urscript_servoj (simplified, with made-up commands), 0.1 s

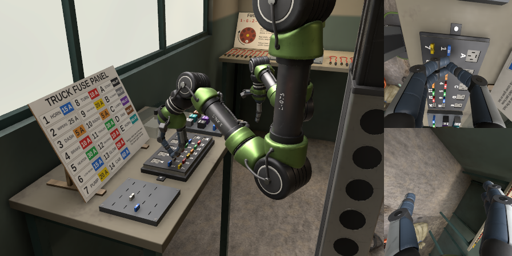R joints 57 -6 114 -6 -109 -9, 300 -581 2, 34 -52 -78, 55 -57 61, 126, tips 0 -75 146, 12 74 147, -12 74 147. L joints -28 -9 129 -17 -84 -156, 411 79 67, 0 0 -100, 100 -1 0, 0, tips 0 6 145, 12 -5 146, -12 -5 146. Torso joints 607. Base. Camera 12 938 572, 33 -85 -41, -93 -36 0
right: servoj([0.9985, -0.1034, 1.9833, -0.1064, -1.8993, -0.1552])
right: rq_move(0)
right: set_thumb([0.000, -0.075, 0.146])
right: set_index([0.012, 0.074, 0.147])
right: set_middle([-0.012, 0.074, 0.147])
left: servoj([-0.4935, -0.1566, 2.2479, -0.3033, -1.4587, -2.7209])
left: rq_move(255)
left: set_thumb([0.000, 0.006, 0.145])
left: set_index([0.012, -0.005, 0.146])
left: set_middle([-0.012, -0.005, 0.146])
set_torso([0.607])
set_base([0.000, 0.000, 0.0000])

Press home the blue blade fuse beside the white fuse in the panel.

left: servoj([-0.4198, -0.1814, 2.2744, -0.2596, -1.4441, -2.7836])
left: set_thumb([0.000, 0.005, 0.144])
left: set_index([0.012, -0.004, 0.145])
left: set_middle([-0.012, -0.004, 0.145])
